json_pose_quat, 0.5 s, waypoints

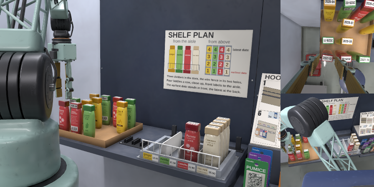R 644 509 202, 0 -1 -100, -9 -100 1, 62. Base. Camera -309 -500 453, 84 51 -18, 52 -86 2
{"arm": {"position": [0.644, 0.509, 0.202], "rotation": [0.003, 0.999, -0.047, 0.001], "gripper": 0.062}, "base": [0.000, 0.000, 0.000]}

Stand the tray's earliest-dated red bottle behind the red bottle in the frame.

{"arm": {"position": [0.644, 0.508, 0.178], "rotation": [0.001, 0.999, -0.047, 0.000]}}
